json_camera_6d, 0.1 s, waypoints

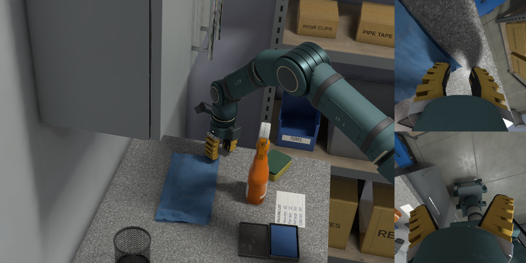R 674 -22 1468, -5 81 59, 95 22 -22, 87. L 66 53 1689, -5 81 59, 76 -35 54, 37. Camera 1058, 5 -81 -59
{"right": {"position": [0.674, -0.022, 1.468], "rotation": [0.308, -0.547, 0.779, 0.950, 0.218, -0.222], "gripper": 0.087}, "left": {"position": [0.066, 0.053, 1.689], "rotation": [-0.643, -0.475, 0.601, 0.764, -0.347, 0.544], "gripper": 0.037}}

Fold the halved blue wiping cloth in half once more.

{"right": {"position": [0.674, -0.023, 1.468], "rotation": [0.308, -0.547, 0.779, 0.950, 0.218, -0.222], "gripper": 0.087}, "left": {"position": [0.053, 0.061, 1.686], "rotation": [-0.643, -0.475, 0.601, 0.764, -0.348, 0.543], "gripper": 0.035}}
